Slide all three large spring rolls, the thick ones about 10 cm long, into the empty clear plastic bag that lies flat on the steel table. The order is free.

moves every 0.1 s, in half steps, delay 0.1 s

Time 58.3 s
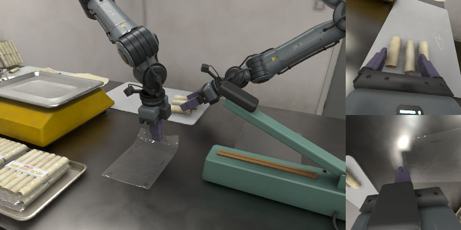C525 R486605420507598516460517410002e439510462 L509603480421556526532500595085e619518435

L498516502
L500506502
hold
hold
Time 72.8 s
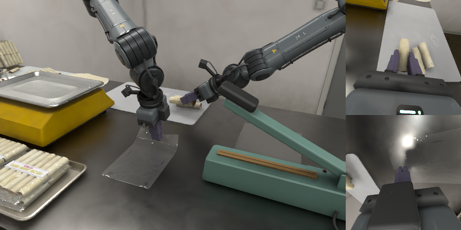C525 R486605420509597523461524411002e443508459 L507595473427555541548500588026e616510427

L489498473500464500500
L491500474500464500500
L491500472500464502500
L491502472500462500500
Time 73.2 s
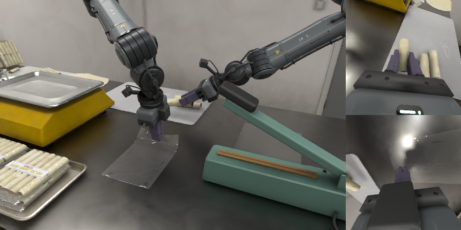C525 R486605420509597522461524411002e443508459 L505594467419555520523500597026e621514433

L491500472500462500500
L491500474500462500500
L493500472500464500500e495528525
L493500472500464502500e491530525
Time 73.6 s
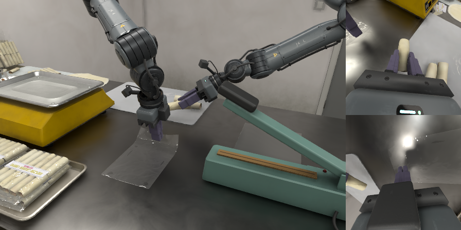C525 R486605420509597522461524411002e443508459 L503595461416555496494500600026e623519439

L493500472498462502500
L493500474498462500500
L493500474500464500500
L495502473500464500500
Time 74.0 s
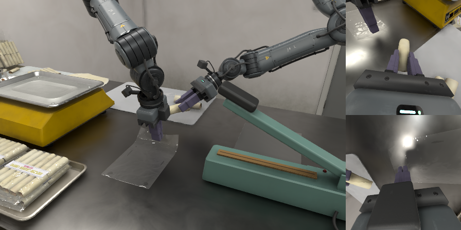C525 R486605420509597522461524411002e442508459 L502595455421554472467500594026e621527446

L495502473500462500500
L491502476500462500500
L489504475498464500500
L487504473498464500500
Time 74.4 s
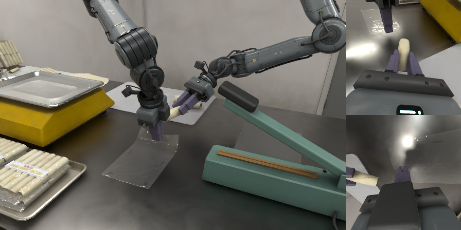C525 R486605420509597522461524411002e443508459 L500595449432555451442499581026e614535454

L485504474500462500500
L482504476500462500500
L482504476498462500500
L482506476498462500497
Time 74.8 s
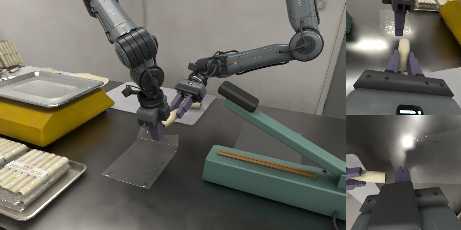C525 R486605420509597522461524411002e443508459 L497596443448555434421500561026e602544464

L482506478500466500496
L488502487500480500508
L496500497500494500497
hold
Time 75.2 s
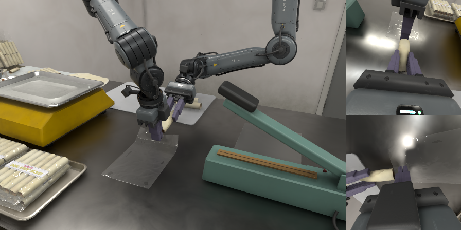C525 R485605420509597522460524411002e443508459 L494597439465555424409500542024e588548473

hold
L498498500498500500500
hold
L500500500
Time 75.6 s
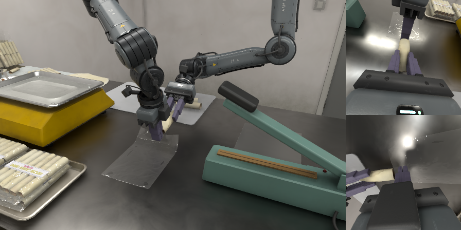C525 R486605420509597522461524411002e442508459 L494597439465554424409500541023e588548473

hold
hold
L500490500496500501500e504500511
L500482498493500503500e505502517
L499486496493500503500e503502515
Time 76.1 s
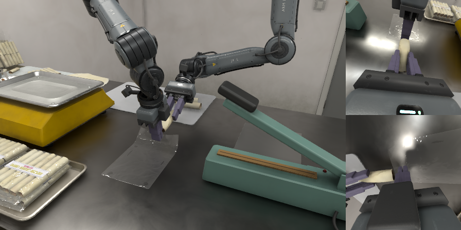C525 R486605420509597522461524411002e443508459 L494596439465552422409500541023e588549474

L496496491495500503500e502502511
L494506491
L497516493498500502500
L499524496
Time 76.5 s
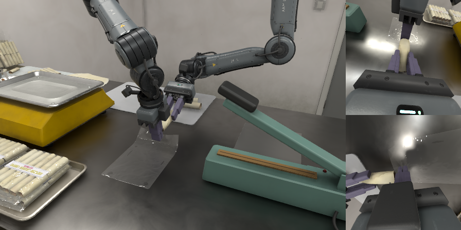C525 R486605420509597522461524411002e443508459 L493596437464550421409500541023e588549476

L500528500
L500528500
L500526500498500500500
L500514500
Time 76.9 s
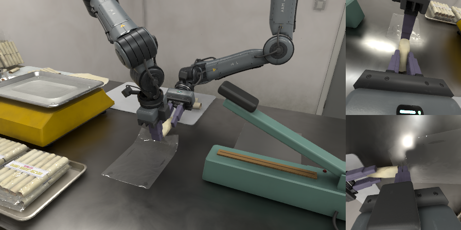C525 R486605420509597522461524411002e443508459 L493602436464549420409500541023e588549477

hold
L500500500
hold
hold
R500488500
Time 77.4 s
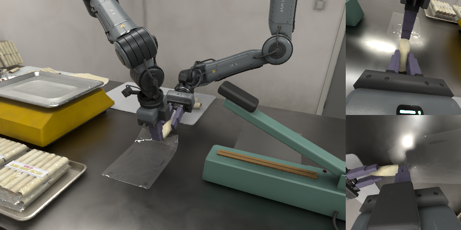C525 R486605420509597522461524411002e443508459 L493603437464549420409500541023e587549478

R500478500e487484495
R498474500e483478492
R500474500e487478493
R502474500e489480496
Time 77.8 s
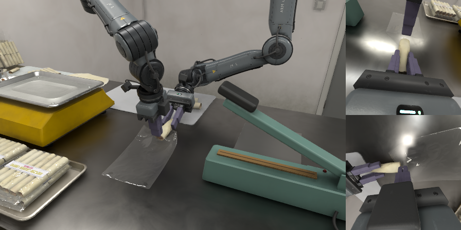C525 R485600420509597522460524411002e440506459 L493603437464549420409500541023e587549478

R500476500e489482496
Re495490497
R500496500
hold
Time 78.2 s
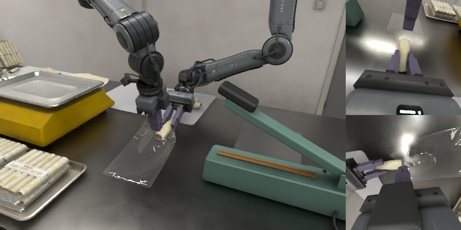C525 R485597420509597522460524411002e438502458 L493603437464549420409500541023e587549478

hold
hold
hold
R500498500502500498500 L496498491498500502500
Re503492495 L491496482495500503500
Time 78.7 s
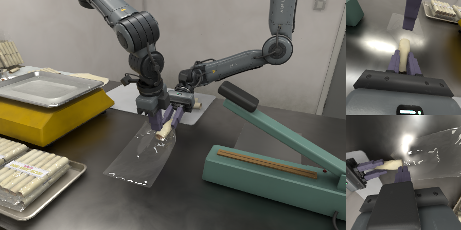C525 R486596420510597523461525411002e438502457 L493603436464548420409500541023e587549478

R500498500504500499500 L490496478495500503500
R500498500507500497500e510488492 L492498480496500501500
R500498500505500497500e506488491 L492498480
R500498498505500497500e508488491 L490498478
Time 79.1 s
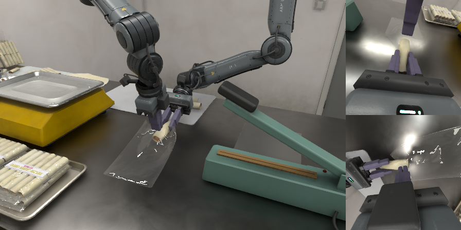C525 R486596420511596526461528412002e440500456 L491603432464545418409500541023e585549476

R500498500507500497500e512490492 L490500478
Re510490492 L492500478498500502500
R500498500504500499500 L490500480
R500498500505500497500 L489500482
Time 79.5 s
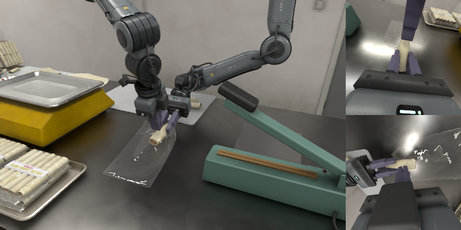C525 R486596420513595529461532413002e441498454 L489603427463544418409500541023e584549474

Re503492495 L495500487
hold
hold
hold
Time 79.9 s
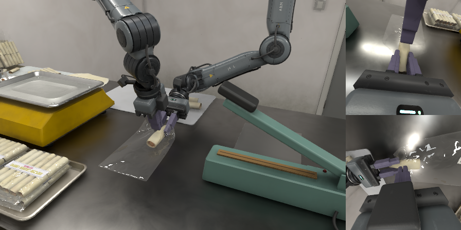C525 R486595420514594531462534414002e442496453 L488603425463544418409500541023e583548473

hold
hold
hold
hold
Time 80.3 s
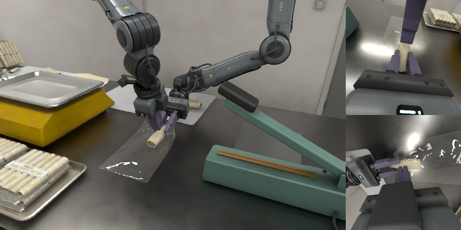C525 R486595420514594531462534414002e442496454 L488603425463544418409500541023e583548473

hold
hold
hold
hold
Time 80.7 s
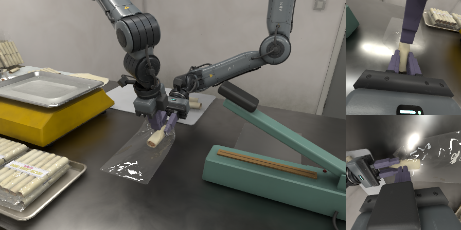C525 R486595420514594531462534414002e442496454 L488603425463544418409500541023e583548473

hold
hold
hold
hold
